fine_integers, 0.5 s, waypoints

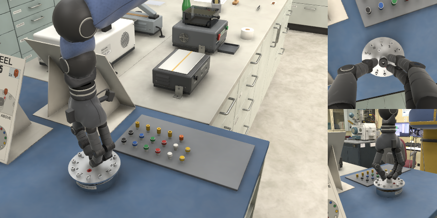R 880 88 83, 0 0 -100, -89 45 0, 22, tips 0 -23 176, 15 21 178, -15 22 178. Base. Camera 490 667 659, 27 -79 -55, -95 -32 0
87953,8818,8296,16396,-26747,-20,2170,0,-2284,17603,1517,2115,17785,-1517,2157,17798,0,0,0

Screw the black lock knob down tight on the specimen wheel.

88108,9108,8428,27476,-15191,-143,2170,0,-2306,17609,1517,2089,17804,-1517,2165,17792,-1,-1,0
